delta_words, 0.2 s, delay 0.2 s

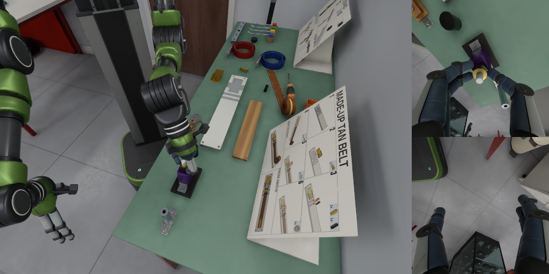R -406 601 199, 0 100 0, 33 0 -94, 126, tips 0 -75 146, 12 74 147, -12 74 147. L -67 537 317, -3 100 4, 57 5 -82, 24, tips 0 21 145, 12 -20 146, -12 -20 146. Base. Camera 1507, -1 79 61, 100 1 0

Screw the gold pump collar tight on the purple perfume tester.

R right 0 tipaway 0 L right 0 ccw 57 open 4t500502501i500498501m500498500 B500500500
